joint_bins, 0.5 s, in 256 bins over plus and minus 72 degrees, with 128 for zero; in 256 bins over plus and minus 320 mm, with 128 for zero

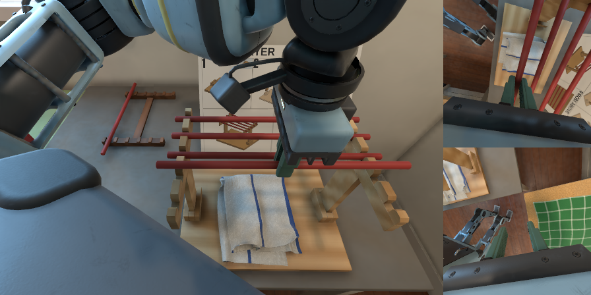R joints 132 76 -80 115 -67 102 14, 402 -352 282, -1 21 -98, 51 -84 -18, 40. L joints 130 24 -79 115 107 -100 35, 381 55 266, 0 0 -100, 86 51 -1, 11. Torso joints 393. Base. Head 31 50. Camera 185 40 512, 55 33 -77, 52 -86 0

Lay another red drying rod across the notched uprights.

128 128 128 128 128 128 128 92 126 129 126 130 125 130 128 0 128 128 128 128 128 128
